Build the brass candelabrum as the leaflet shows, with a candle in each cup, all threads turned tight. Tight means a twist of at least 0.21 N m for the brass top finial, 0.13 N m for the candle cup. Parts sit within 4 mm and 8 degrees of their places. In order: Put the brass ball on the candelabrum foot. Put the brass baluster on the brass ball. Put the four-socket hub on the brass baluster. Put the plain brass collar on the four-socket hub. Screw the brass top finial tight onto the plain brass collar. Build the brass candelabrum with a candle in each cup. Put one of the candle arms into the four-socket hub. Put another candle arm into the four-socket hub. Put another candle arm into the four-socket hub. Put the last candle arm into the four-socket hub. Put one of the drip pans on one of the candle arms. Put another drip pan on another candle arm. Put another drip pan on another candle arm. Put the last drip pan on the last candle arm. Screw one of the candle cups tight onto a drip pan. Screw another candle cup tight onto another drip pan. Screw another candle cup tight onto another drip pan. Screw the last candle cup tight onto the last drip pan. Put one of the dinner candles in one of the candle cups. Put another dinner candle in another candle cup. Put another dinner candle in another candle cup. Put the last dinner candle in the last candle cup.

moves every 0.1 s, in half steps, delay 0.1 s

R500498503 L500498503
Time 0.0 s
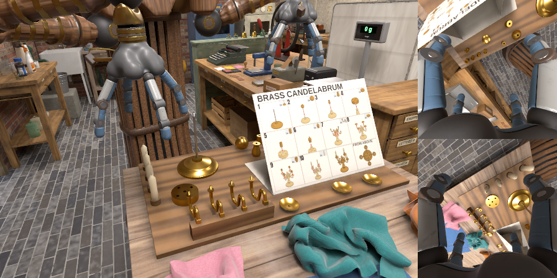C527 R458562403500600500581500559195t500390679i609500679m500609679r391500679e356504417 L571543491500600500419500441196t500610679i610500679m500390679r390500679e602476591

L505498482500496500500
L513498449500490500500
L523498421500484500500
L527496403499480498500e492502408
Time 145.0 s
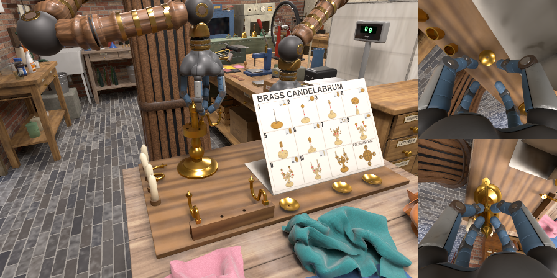C527 R493571453499600501484501401027t500477679i524500679m500524679r476500679e391513436 L566606482500600500544500410064t500541679i542500679m500458679r459500679e626475542

R497394485e512450475
R496400466500496500500e507446475
R492418440500482500500e496442476
R490438416500466500500e487434478
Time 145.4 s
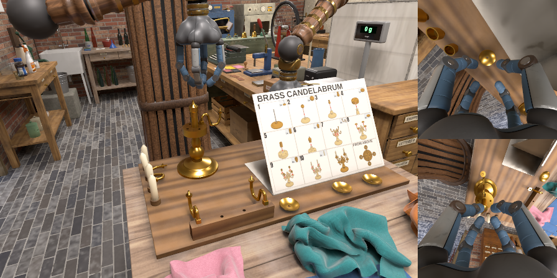C527 R492549447500600500487500401027t500477679i524500679m500524679r476500679e392502430 L566606482500600500544500410064t500541679i542500679m500458679r459500679e626475542

R489464400497460500500e476416476
R489484393497460500500e477426482
R488502392497460500500e484458491
R490516395497460500500e490480497
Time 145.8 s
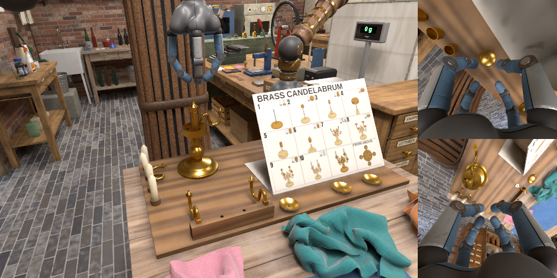C527 R491543425499600500517500401027t500477679i524500679m500524679r476500679e388486425 L566606482500600500544500410064t500541679i542500679m500458679r459500679e626475542

R489536400497458500500e497496500
R489552408496456498500e501508502
R490568419494458499500e502516503
R491580431494458499500e510536508
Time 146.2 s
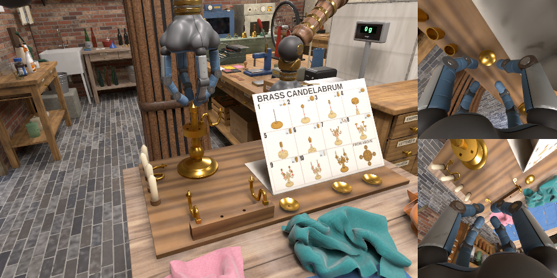C527 R489552403500600499547499412027t500477679i524500679m500524679r476500679e386484425 L566606482500600500544500410064t500541679i542500679m500458679r459500679e626475543

R494592443494460499500e512548511
R494598453496462501500e517544510
R493600456496462501500e519536509
R493600456494462499500e523536508
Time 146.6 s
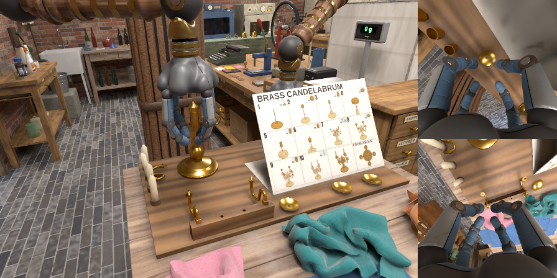C527 R488572390500600497571498430027t500477679i524500679m500524679r476500679e388491427 L566606482500600500544500410064t500541679i542500679m500458679r459500679e626475543

R495598457494464499500e527536508
R495594462496466501500e535534508
R495572472496474501500e529526507
R496546483497484500500
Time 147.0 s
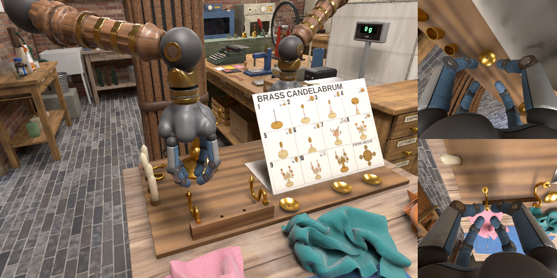C527 R487592380501600495587497451027t500477679i524500679m500524679r476500679e394498428 L566606482500600500544500410064t500541679i542500679m500458679r459500679e626475543

R499522496497492500500
R498506501
hold
hold
